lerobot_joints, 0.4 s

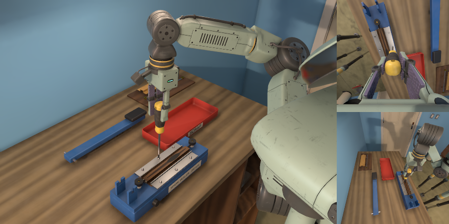R joints 46 122 -63 107 129 -103 162, 580 130 241, 0 0 -100, 100 3 0, 31. Torso joints 604. Base. Camera -90 548 793, 68 -45 -57, -53 -85 4
{"j1.pos": 46.3, "j2.pos": 121.8, "j3.pos": -62.5, "j4.pos": 107.0, "j5.pos": 129.3, "j6.pos": -102.7, "j7.pos": 161.5, "grip.pos": 26, "t1.pos": 604.0, "forward.pos": 0.0, "left.pos": 0.0, "turn_left.pos": 0.0}

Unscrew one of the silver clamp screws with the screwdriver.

{"j1.pos": 45.3, "j2.pos": 120.0, "j3.pos": -62.1, "j4.pos": 107.5, "j5.pos": 127.9, "j6.pos": -103.6, "j7.pos": 156.3, "grip.pos": 18, "t1.pos": 603.9, "forward.pos": -0.1, "left.pos": -0.2, "turn_left.pos": 0.0}
